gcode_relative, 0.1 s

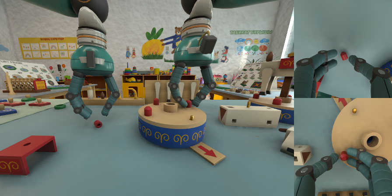R 453 -70 64, 0 0 -100, -8 100 0, 16, tips 0 -18 144, 12 16 146, -12 15 146. L 414 165 42, -4 3 -100, 42 -91 -4, 23, tips 0 20 146, 12 -19 146, -12 -19 147. Base. Head 6 12. Camera 179 10 127, 97 11 -21, 11 -99 0

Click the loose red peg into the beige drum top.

T1 G91 G1 X0.2 Y0.0 Z1.0 A0.0 B0.0 C0.0 S23.9
T1 M100 (thumb) 0.0 2.4 -0.4
T1 M100 (index) 0.0 -1.4 0.5
T1 M100 (middle) 0.0 -3.1 -0.2
T2 G91 G1 X0.0 Y0.0 Z0.0 A0.0 B0.0 C0.0 S22.7
